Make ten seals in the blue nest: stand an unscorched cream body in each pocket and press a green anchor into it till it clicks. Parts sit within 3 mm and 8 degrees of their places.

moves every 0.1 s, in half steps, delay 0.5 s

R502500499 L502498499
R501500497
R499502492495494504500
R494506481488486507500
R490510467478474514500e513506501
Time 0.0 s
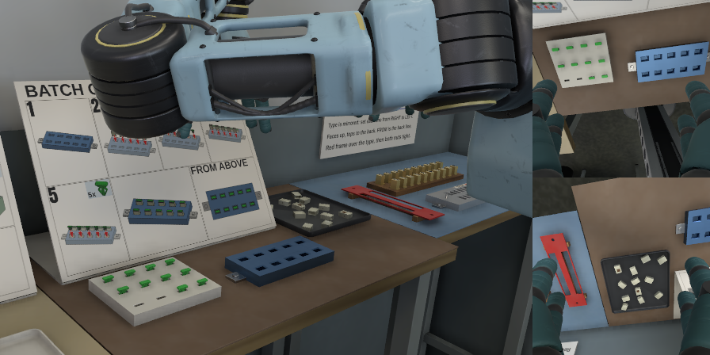C516 R560537509500600500418500442112t519434631i519566631m481566631r481434631e630514513 L488539453500600500581500558112t519566631i519434631m481434631r481566631e475515384

R483514451470464522500e520510500
R479512435461454532500e526514500
R472506420451448543500e530522498
R469494409443444555500e536522498
R466476399439444570500e544524496
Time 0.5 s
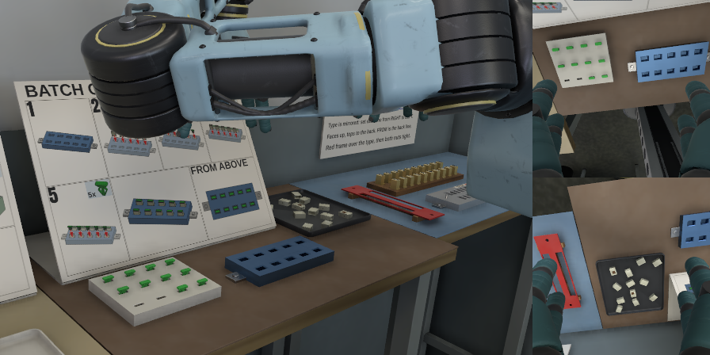C516 R560538507498600496421496438112t519434631i519566631m481566631r481434631e630514513 L488538453500600500581500558112t519566631i519434631m481434631r481566631e475515385

R464452400436450584500e554526494
R463424409433460598500e557530491
R462398431434478609500e562528488
R459376465434502615500e565528485
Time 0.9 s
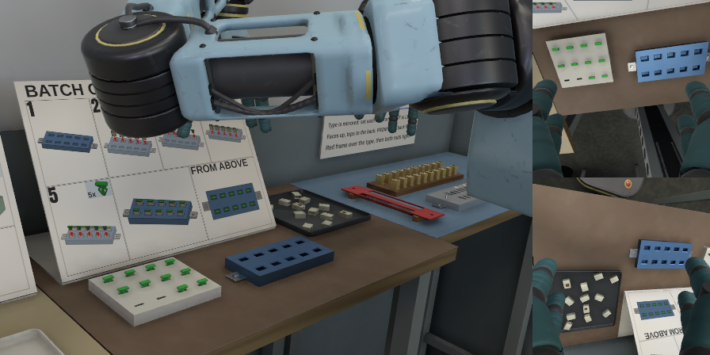C516 R555540496484594471444467424112t519434631i519566631m481566631r481434631e634516513 L488538453500600500581500558112t519566631i519434631m481434631r481566631e475515384

R459362511438528614500e566524482
R463360560443554605500e569522479
R471370606447576588500e569518477
R485392637450592565500e568514475
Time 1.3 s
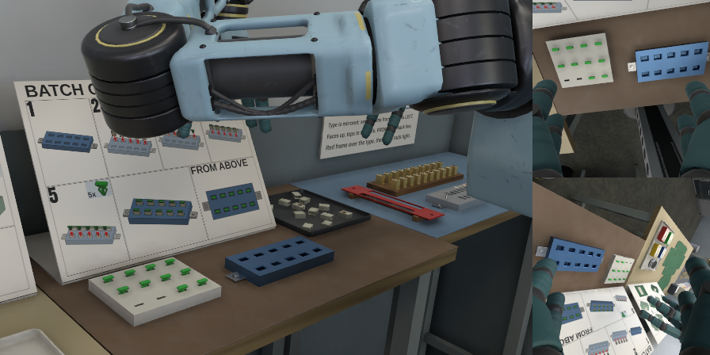C516 R548531478459562433493425435112t519434631i519566631m481566631r481434631e642520513 L488538453500600500581500558112t519566631i519434631m481434631r481566631e475515385

R501420654451598538500e563510475
R515454657455596513500e561506474
R529492649465592489500e556504474
R540536633485586465500e556496474
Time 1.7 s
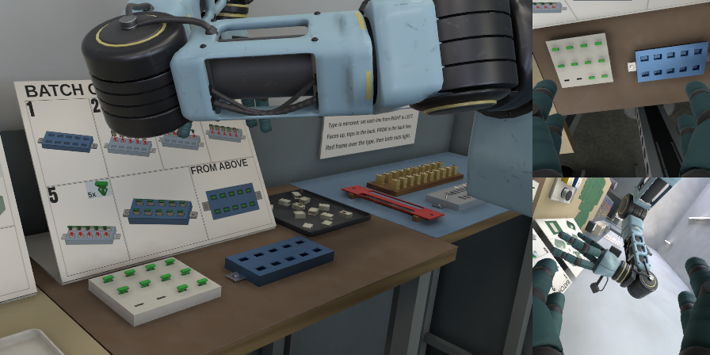C516 R540507480427500431538417460112t519434631i519566631m481566631r481434631e653524510 L488538453500600500581500558112t519566631i519434631m481434631r481566631e475515385

R553576612510574443500e558490473 L501500497
R561608587532556423500e550486474
R569624564549536411500e546482476
R576626541558516403500e541478478
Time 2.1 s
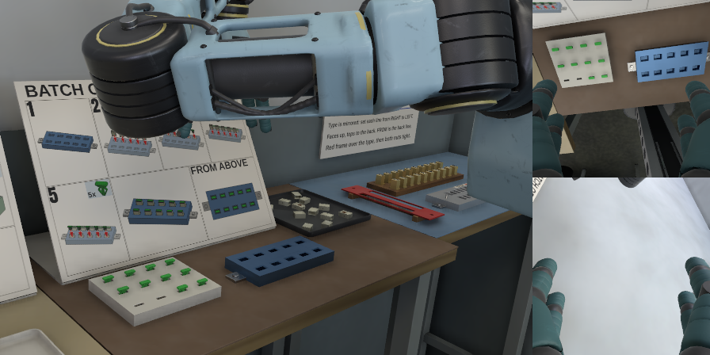C516 R540493510405471489531413461112t519434631i519566631m481566631r481434631e667524505 L488538453500600500581500558112t519566631i519434631m481434631r481566631e475515385

R584624523562496401500e539472479
R589616505560478402500e535468481
R593606488555464405500e531468482
R596594474548450410500e528468484
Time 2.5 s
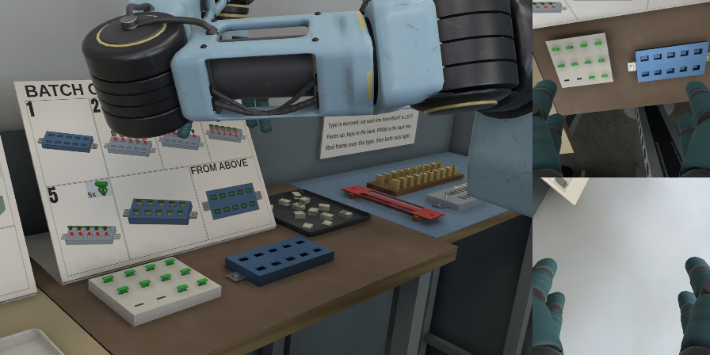C516 R548506527403500522489414450112t519434631i519566631m481566631r481434631e674522502 L488539453500600500581500558112t519566631i519434631m481434631r481566631e475515385

R596582459540440415500e524470485
R593570449533432425500e518476486
R589556444525426432500
R586546441519424442500
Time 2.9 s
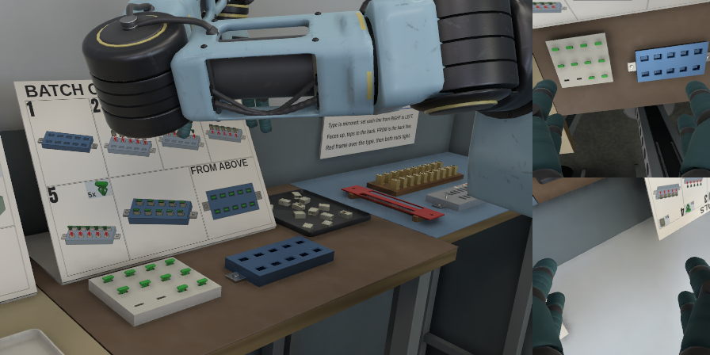C516 R562527532414542529453455424112t519434631i519566631m481566631r481434631e682518498 L488539453500600500581500558112t519566631i519434631m481434631r481566631e475515384

R581534441511426450500
R575524442506428458500
R568516445503434466500
R559510451499440472500
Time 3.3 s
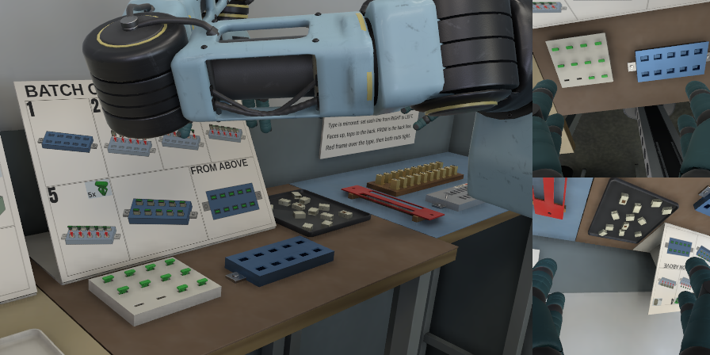C516 R580543524436576515476499403112t519434631i519566631m481566631r481434631e688510494 L488538453500600500581500558112t519566631i519434631m481434631r481566631e475515385

R551506456498448479500
R541502463497456484500
R531500471497466488500
R522498480499478492500
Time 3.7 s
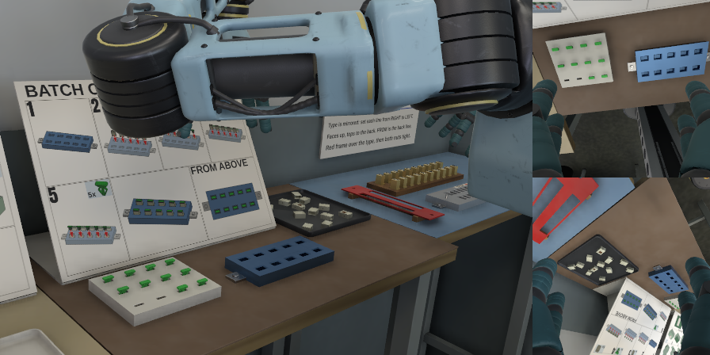C516 R593548514455589497518506402112t519434631i519566631m481566631r481434631e690505492 L488539453500600500581500558112t519566631i519434631m481434631r481566631e475515385

R512498488498488494500
hold
hold
hold
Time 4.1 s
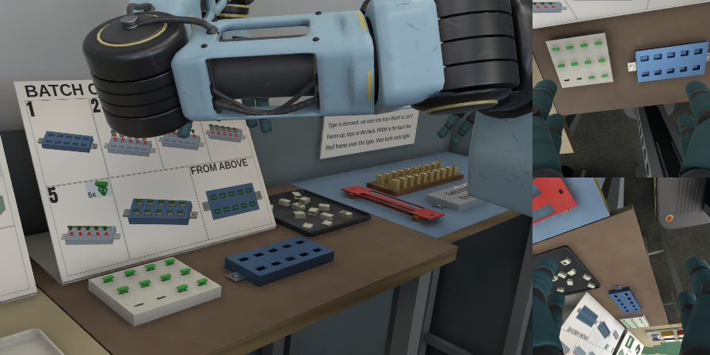C516 R600549508466593487542502409112t519434631i519566631m481566631r481434631e691502491 L488539453500600500581500558112t519566631i519434631m481434631r481566631e475515385

hold
hold
hold
R502498495
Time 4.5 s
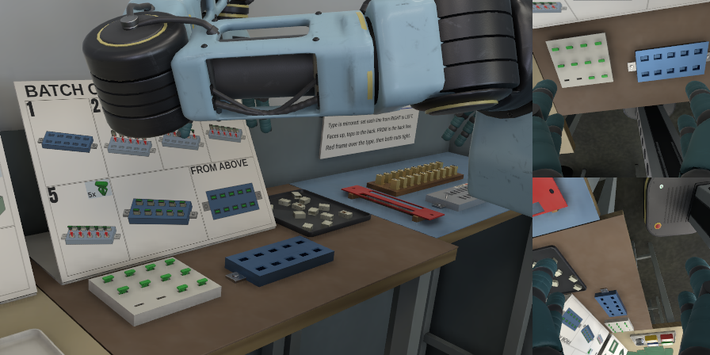C516 R602549507470594483549500413112t519434631i519566631m481566631r481434631e690503491 L488539453500600500581500558112t519566631i519434631m481434631r481566631e475515385

hold
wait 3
R502494499e502494499 L501494497
R501480497e500480500 L501480497e501480502
R501464497e500462500 L501462497e501464502
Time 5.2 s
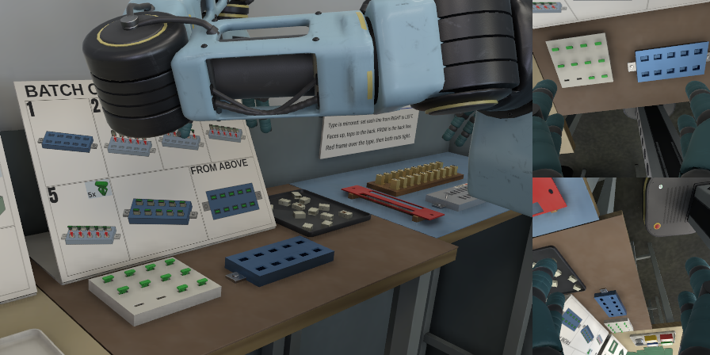C516 R602549506470594483549500413112t519434631i519566631m481566631r481434631e690502491 L488539453500600500581500558112t519566631i519434631m481434631r481566631e475515385

R501452497e500454500 L501452497e501454502
R501454497e500458500 L501456497e501456502
R501468497 L501470497e500472500
Le500486504
hold
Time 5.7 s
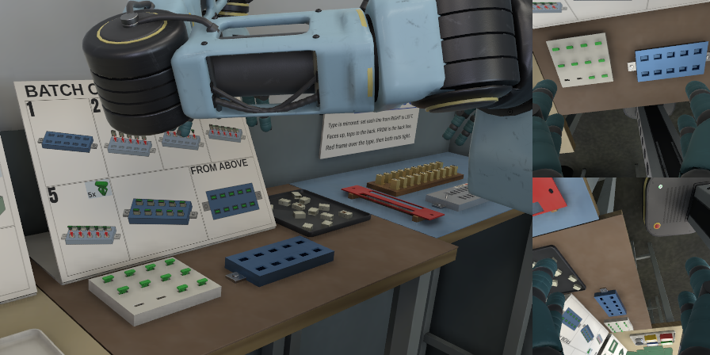C516 R602548506470594483549500413112t519434631i519566631m481566631r481434631e691501491 L488537453500600500581500558112t519566631i519434631m481434631r481566631e475514384

R502498499
hold
hold
hold
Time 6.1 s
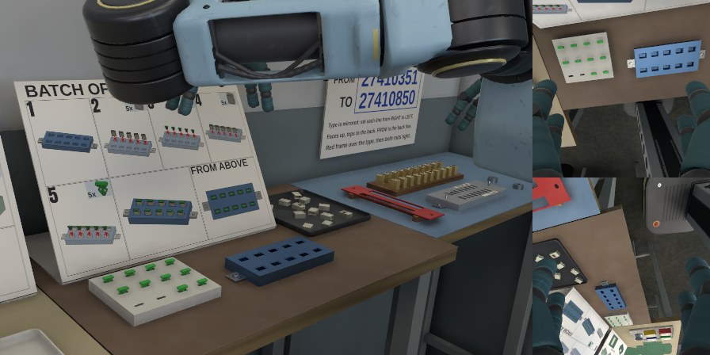C516 R602541506470594483549500413112t519434631i519566631m481566631r481434631e690493491 L488530453500600500582500558112t519566631i519434631m481434631r481566631e475507384

B500500502
B502500511
B505499526
B509499542
B512498555
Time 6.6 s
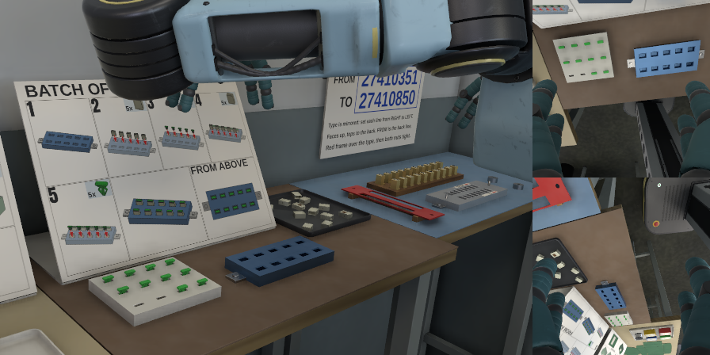C516 R602540506471594483549500413112t519434631i519566631m481566631r481434631e690494491 L488530453500600500581500558112t519566631i519434631m481434631r481566631e475507385

B514498564
B514498570
B515499572
B514499569
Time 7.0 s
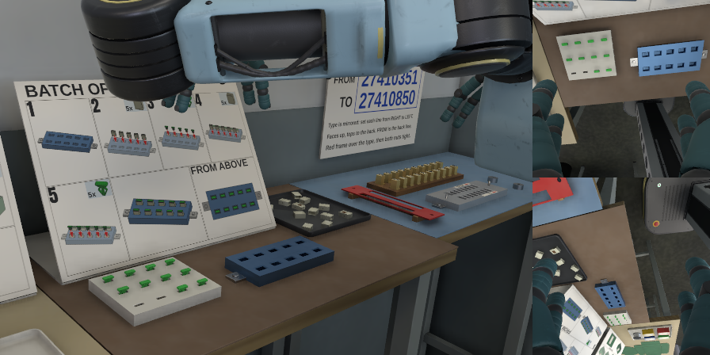C516 R596540507471594482553500415112t519434631i519566631m481566631r481434631e683494499 L485530448500600500578500562112t519566631i519434631m481434631r481566631e475507378

B513499562
B510499551
B507499536
B504499520
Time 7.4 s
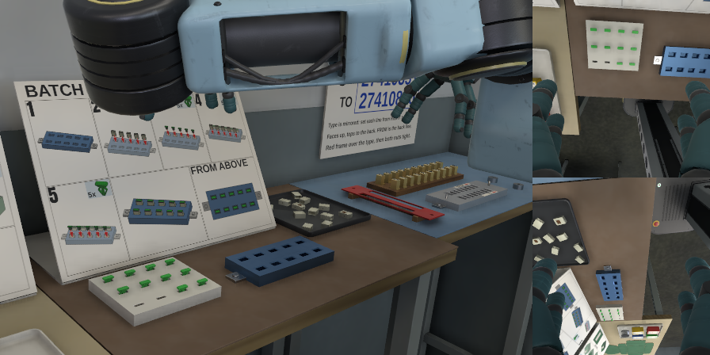C516 R572541510475594476568499427112t519434631i519566631m481566631r481434631e658494518 L474530431500600500565500576112t519566631i519434631m481434631r481566631e478507358

hold
hold
hold
hold
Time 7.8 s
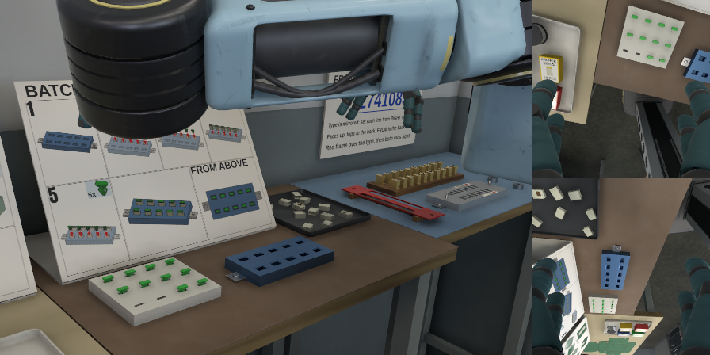C516 R550540507480594473580499440112t519434631i519566631m481566631r481434631e637494529 L467530413500600500551500586112t519566631i519434631m481434631r481566631e483507344

hold
hold
hold
hold
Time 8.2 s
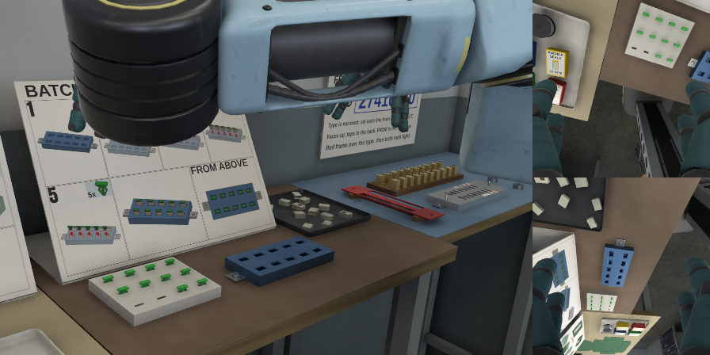C516 R548540507480594472581500441112t519434631i519566631m481566631r481434631e635494530 L467530411500600500550500587112t519566631i519434631m481434631r481566631e484507343

hold
hold
hold
hold
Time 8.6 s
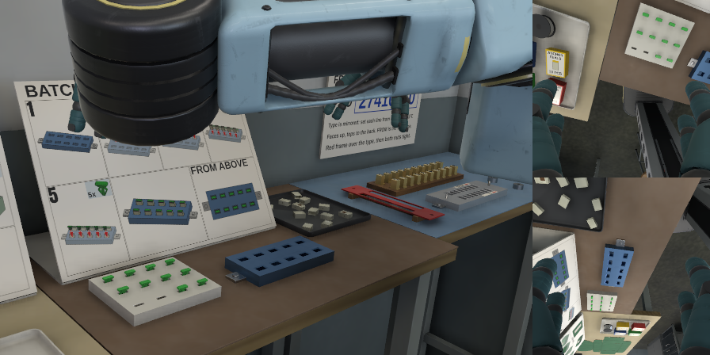C516 R548540507480594472581500441112t519434631i519566631m481566631r481434631e635494530 L467530411500600500550500587112t519566631i519434631m481434631r481566631e484507343

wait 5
R497500503501504497500 L513514510500504500500t500488500i500512500m500512500r500488500e499500503
R489508509505510496500 L525534522500508500500e498492501
R480534515506518493500 L540568537500512500500t500489500i500511500m500511500r500489500e497488503
R474566520509524492500 L549594549500516500500t500489499i500511499m500510499r500489499e496494511
R473588523509526490500 L555614552502518499500t500489500i500511500m500511500r500489500e497516519
R475596522509524492500 L556622554502518499500t500489500i500511500m500511500r500489500e497534529
R476600519509524492500 L555626552502520499500t500488500i500512500m500512500r500488500
R477600517510524493500 L555626552503520501500t500488500i500511500m500511500r500488500
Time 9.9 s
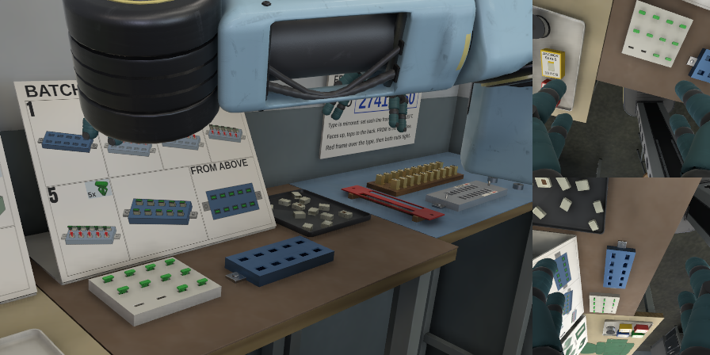C516 R547541508481595474579499439112t519434631i519566631m481566631r481434631e634497531 L469533413500600500552500585095t519555631i519444631m481444631r481556631e484506343

R478602516510524493500 L554628551503520501500t500488500i500511500m500511500r500489500
R480600515511522495500 L551624548503518501500t500488500i500512500m500512500r500488500
R487586510509518496500 L540608537503516501500t500488500i500512500m500512500r500488500
R492564506507512497500 L529582527503512501500t500488500i500512500m500512500r500488500
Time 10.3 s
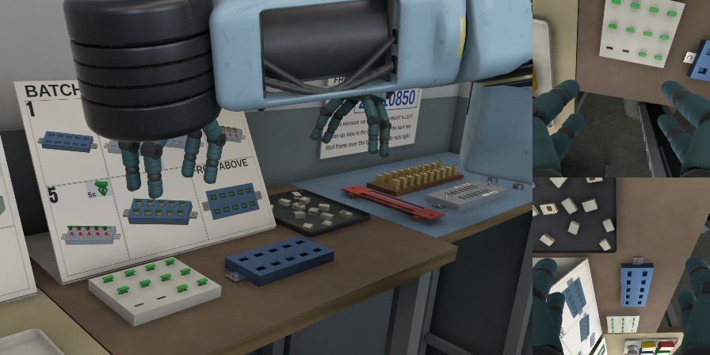C516 R542558513484597481568497427112t519434631i519566631m481566631r481434631e627511531 L479555423500600499561501579066t519540631i519458631m481457631r481542631e483510348

R496538502 L516550513t500488500i500513500m500513500r500487500
Lt500489500i500513500m500513500r500487500
L504506500t500494500i500511500m500512500r500489500
Lt500497500i500506500m500506500r500494500
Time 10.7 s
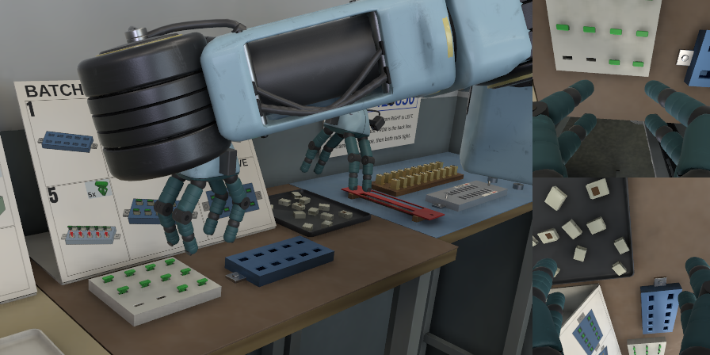C516 R538574516485598488558499419112t519434631i519566631m481566631r481434631e622521530 L487576432500600499570501572037t519525631i519471631m481471631r481529631e484519356

Lt500497499i500504499m500504499r500496499
Lt500499500
Lr500499500
Li500501500m500501500
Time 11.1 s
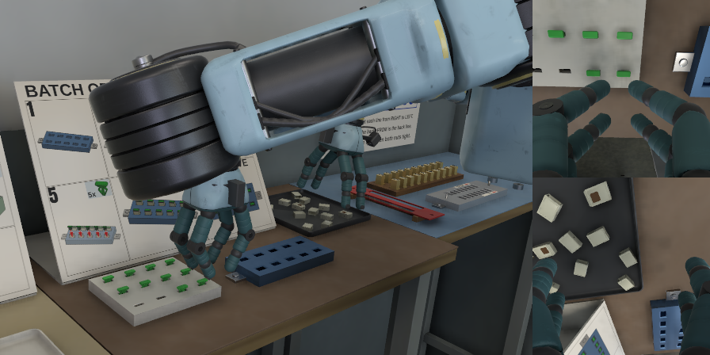C516 R537579516486599490556499417112t519434631i519566631m481566631r481434631e621523529 L489582434500600500572500570012t519512631i519484632m481484632r481516632e485521357

L500498496
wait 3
Rt500506500i500494500m500494500r500506500
Rt500512500i500488500m500488500r500512500
Rt500512500i500488500m500488500r500512500
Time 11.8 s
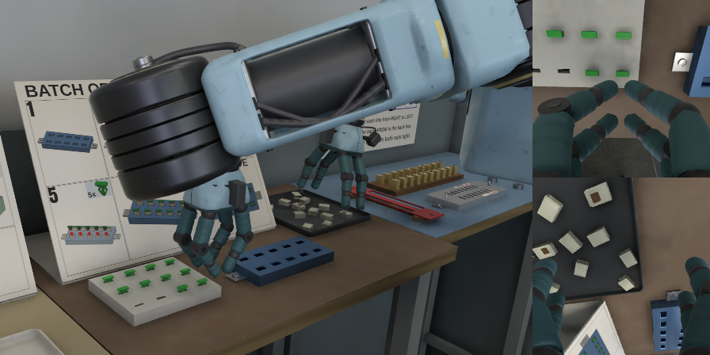C516 R538579516486599490556500417112t519434631i519566631m481566631r481434631e622523529 L489582434500600500572500570005t519510631i519489631m481489631r481511631e485522357

Rt500511500i500489500m500489500r500511500
Rt500511500i500489500m500489500r500511500
Rt500511495i500489497m500489497r500511497
Rt500511488i500489491m500489491r500511491
Rt500516482i500486485m500486485r500514485
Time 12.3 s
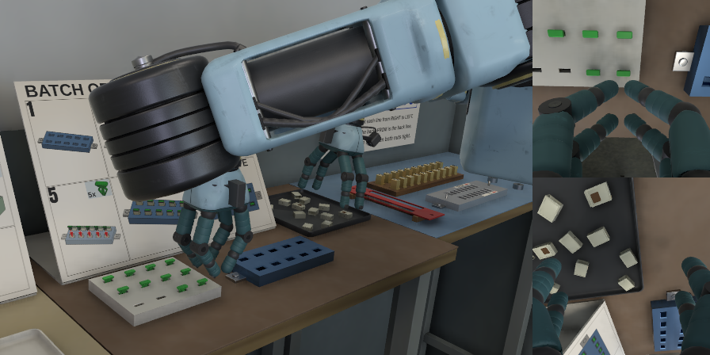C516 R538579516486599490556500417104t519440631i519560632m481560632r481439631e622523529 L489582433500600500572500570005t519510631i519490631m481490631r481511631e485521357

Rt500514485i500485483m500485483r500515483
Rt500508492i500488487m500488487r500512487
Rt500503499i500494497m500494497r500507497
Rt500501499i500497497m500497497r500503497
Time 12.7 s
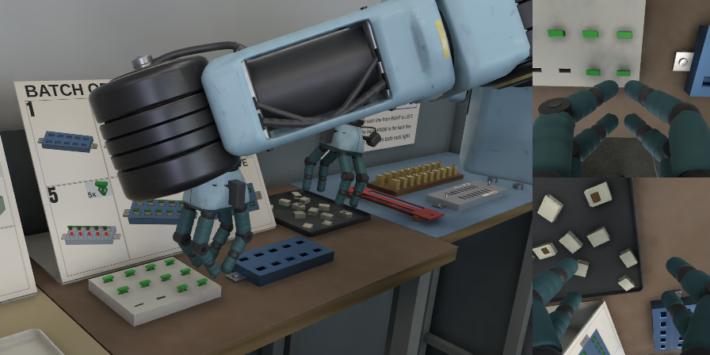C516 R538579516486599490556500417071t519457629i519545630m481545630r481455630e622523529 L489582433500600500572500570005t519510631i519490631m481490631r481511631e485521357

Rt500505497i500493497m500493497r500507497
Rt500511494i500484492m500484492r500516492
Rt500501499i500498499m500498499r500502499
Rt500497500i500504499m500504499r500496499
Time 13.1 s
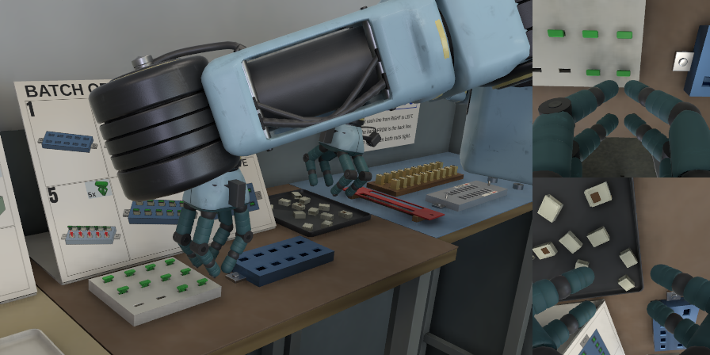C516 R538579516486599490556500417041t519472612i519530614m481530614r481470614e622523529 L489582433500600500572500570005t519510631i519490631m481490631r481511631e485521357

Rt500494502i500509502m500509502r500491502
hold
Rt500498501
hold
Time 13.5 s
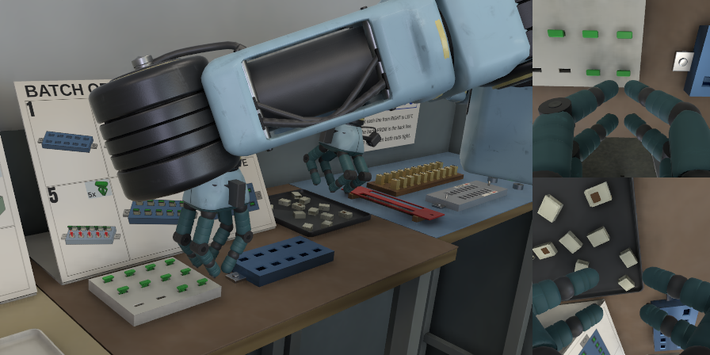C516 R538579516486599490556500417027t519478610i519521610m481521610r481479610e622523529 L489582433500600500572500570005t519510631i519490631m481490631r481511631e485521357

hold
hold
hold
hold
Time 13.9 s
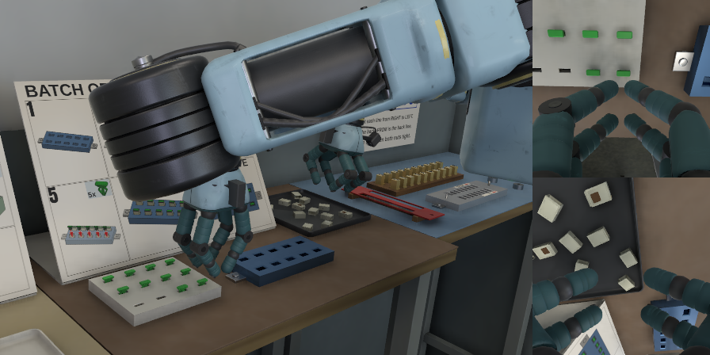C516 R538579516486599490556500417036t519474611i519526611m481526611r481474611e622523529 L489582433500600500572500570005t519510631i519490631m481490631r481511631e485521357

Rm500495503r500505503
hold
Rm500495503r500505503
Rm500495503r500505503
Rm500495503r500505503
Rm500495503r500505503
Rm500495503r500505503
Rm500495502r500505502
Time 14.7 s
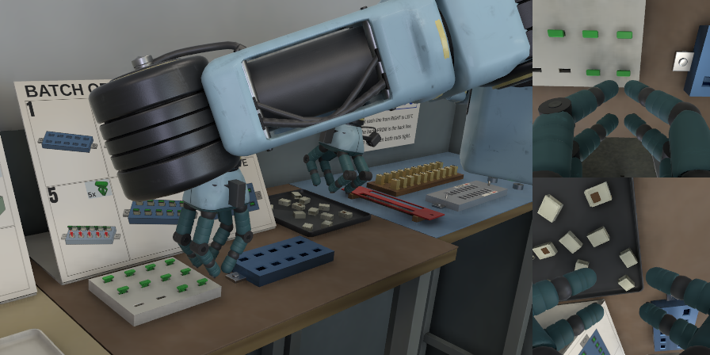C516 R538579516486599490556500417037t519474611i519527611m481522614r481478614e622523529 L489582433500600500572500570005t519510631i519490631m481490631r481511631e485521357

Rm500494502r500506502
Rm500494502r500506502
Rm500494502r500506502
Rm500494502r500506502
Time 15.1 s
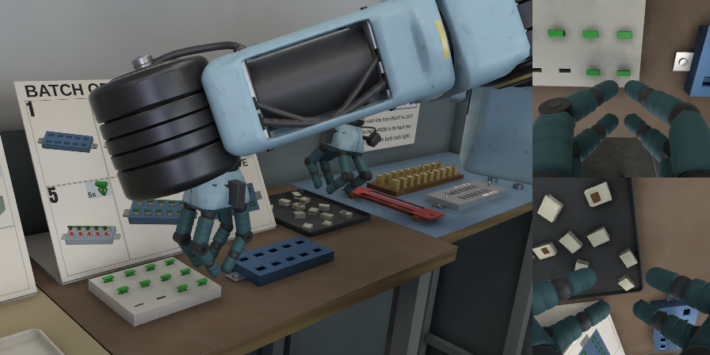C516 R538579516486599490556500417037t519474611i519527611m481518617r481483617e622523529 L489582433500600500572500570005t519510631i519490631m481490631r481511631e485521357

Rm500495502
Rm500498503r500502503
R499494503501506502500m500501503r500499503
R492484512501512502500m500502503r500498503 L500498500500502500500
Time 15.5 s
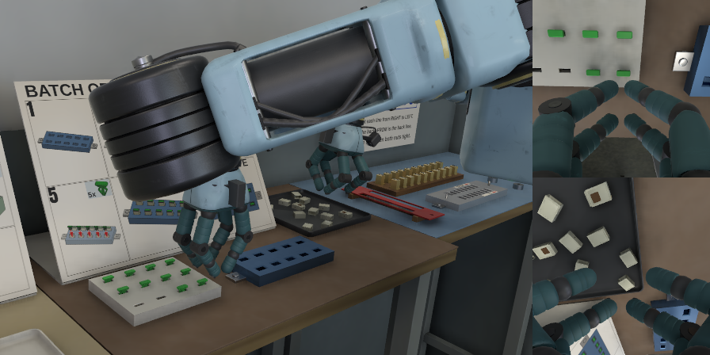C516 R538579516486599490556500417037t519474611i519527611m481511619r481489619e622523529 L489582433500600500572500570005t519510631i519490631m481490631r481511631e485521357

R480494530499526503500m500503503r500497503 L501498502
R467522549498542505500m500503503r500497503
R466548552498548505500m500503503r500497503 L501498502
R474556540498540505500m500503503r500497503
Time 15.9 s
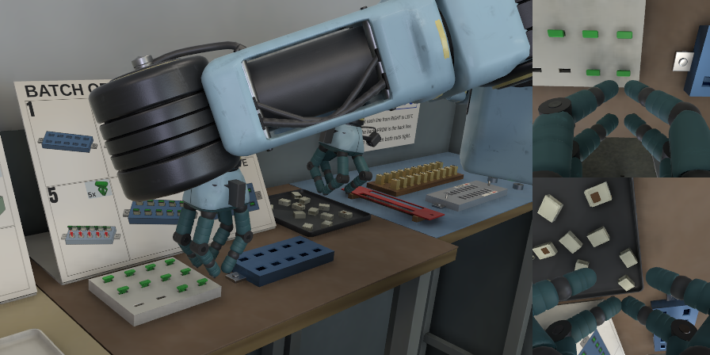C516 R537579516486598490555500417037t519474611i519527611m481508623r481492623e622523529 L489582433500600500572500570005t519510631i519490631m481490631r481511631e485521357

R485546522500526504500m500504503r500497503
R495526509501514502500m500504503r500496503
Rm500504503r500496503 L501500497
hold
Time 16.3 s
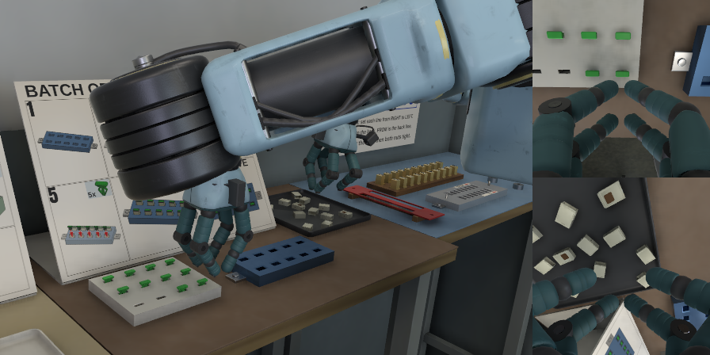C516 R533582523482598492538500407037t519474611i519527611m481511627r481489627e619525528 L489582434500600500572500569005t519510631i519490631m481490631r481511631e485521358

Rm500501501
hold
hold
hold
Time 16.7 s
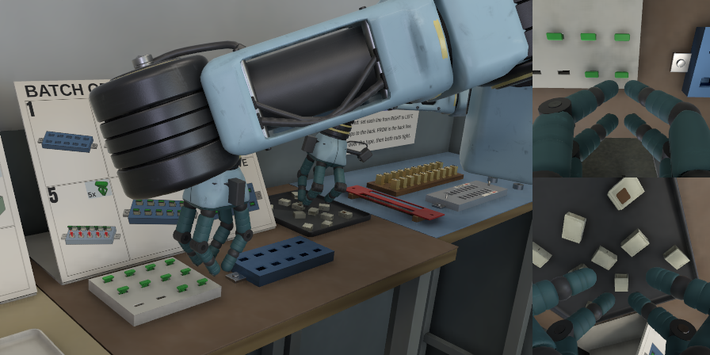C516 R531588526480598494527500404037t519474611i519527611m481516630r481485630e618528527 L489582434500600500572500569005t519510631i519490631m481490631r481511631e485521358

R501508497501502502500
R500518496
R500522496500504500500
R500520496
R501516497
R501512497
hold
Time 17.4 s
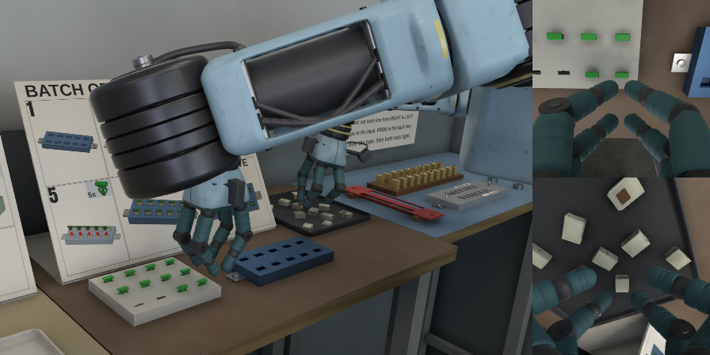C516 R531588526480598495526500403037t519474611i519527611m481517631r481483631e618528527 L489582434500600500572500569005t519510631i519490631m481490631r481511631e485521358

hold
R501500497
hold
hold
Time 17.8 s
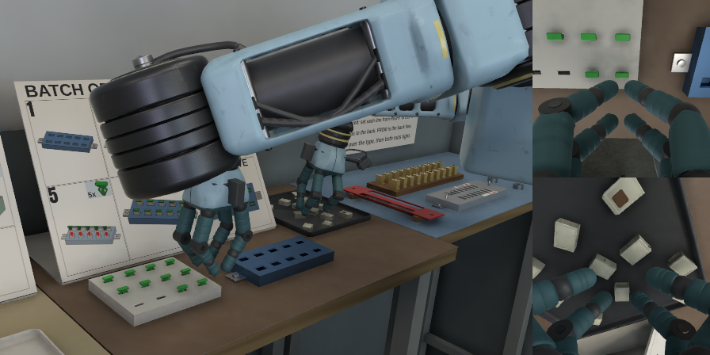C516 R530592526480598495525500403037t519474611i519527611m481517631r481483631e618530526 L489582434500600500572500569005t519510631i519490631m481490631r481511631e485521358

Rm500491497r500509497
hold
Rm500491497r500509497
Rm500491496r500509496
Rm500491496r500509496
Rm500491496r500509496
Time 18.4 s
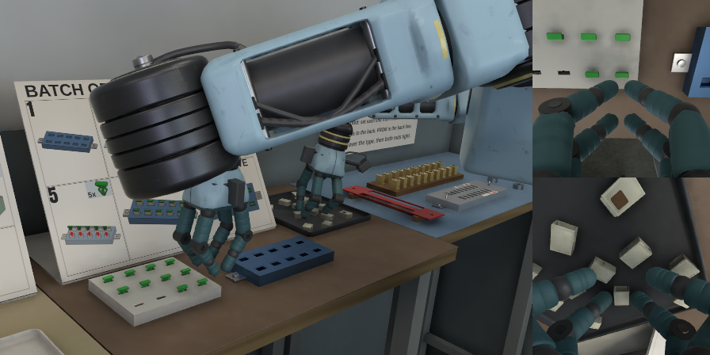C516 R530593526480598495525500403037t519474611i519527611m481517631r481483631e618530526 L489582434500600500572500569005t519510631i519490631m481490631r481511631e485521358

hold
hold
hold
R501486491505492502500m500495498r500505498
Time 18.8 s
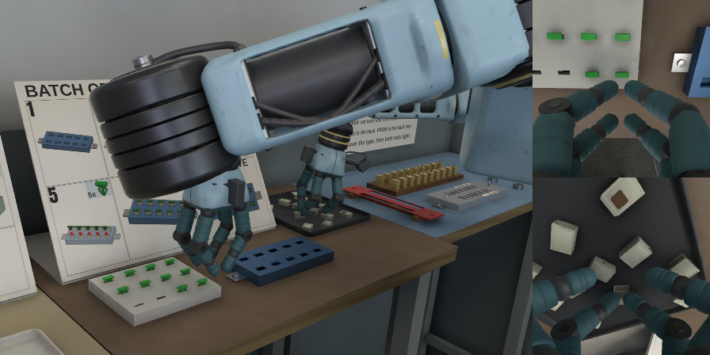C516 R530592526480598495525500403037t519474611i519527611m481508628r481492628e618530526 L489582434500600500572500569005t519510631i519490631m481490631r481511631e485521358

R501472482511480504500
R498464470521458508500
R497466462533440512500 L501498497
R494470457543428514500
R493474453547424513500
R492478451550424509500
R490480447551426507500
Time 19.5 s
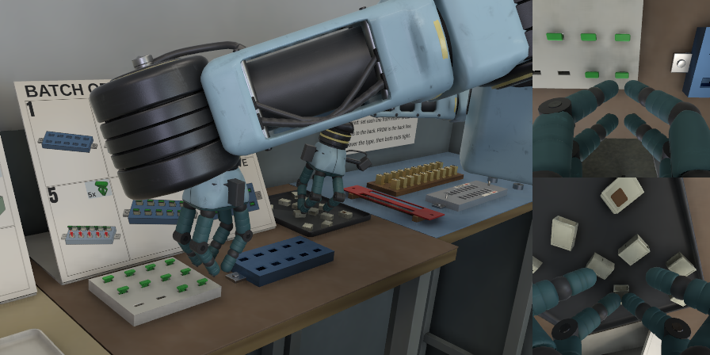C516 R530591525479598496529502404037t519474611i519527611m481508628r481492628e618529527 L489582434500600500572500569005t519510631i519490631m481490631r481511631e485521358

R490482446554428505500
R491482443555430502500
R489484439558432499500
R489484439559434496500
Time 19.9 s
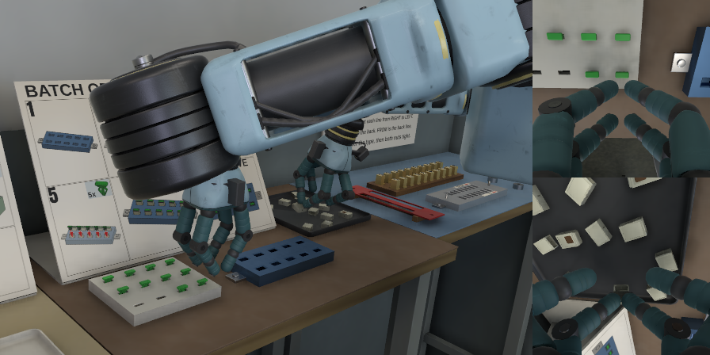C516 R529586519471595508561525425037t519474611i519527611m481508628r481492628e620526528 L489582434500600500572500569005t519510631i519490631m481490631r481511631e485521358

R488486438560438494500
R490488437561440491500
R491490434564444488500
R492494436565446485500
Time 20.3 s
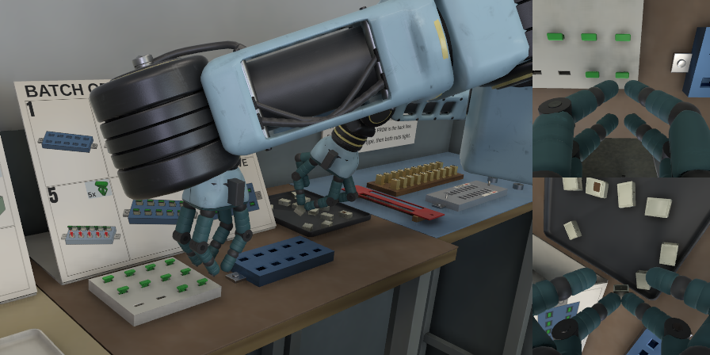C516 R527582509460588525585545474037t519474611i519527611m481508628r481492628e618529527 L489582434500600500572500569005t519510631i519490631m481490631r481511631e485521358

R492496436565450485500
R493500438565454483500
R494504441562462487500
R497508447556472489500
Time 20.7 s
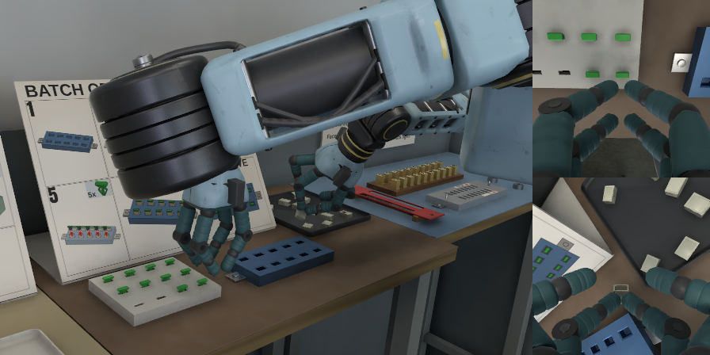C516 R525580499452579539588542524037t519474611i519527611m481508628r481492628e611535524 L489582434500600500572500569005t519510631i519490631m481490631r481511631e485521358

R500510461542484497500
R502512475528494503500
hold
hold
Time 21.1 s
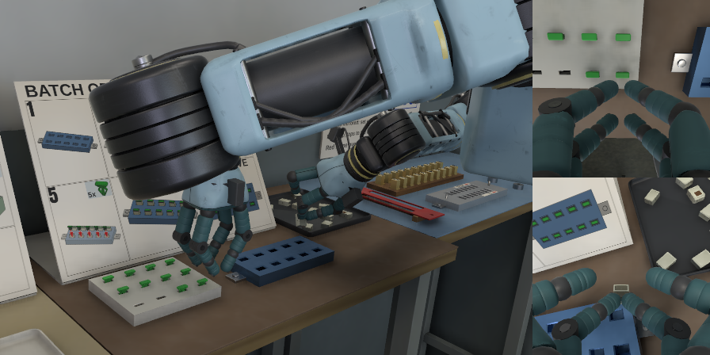C516 R523579490446567551580521557037t519474611i519527611m481508628r481492628e603540520 L489582434500600500572500569005t519510631i519490631m481490631r481511631e485521358

hold
hold
R504506498497500497500 L502512499
R504510500493500494500 L503524501
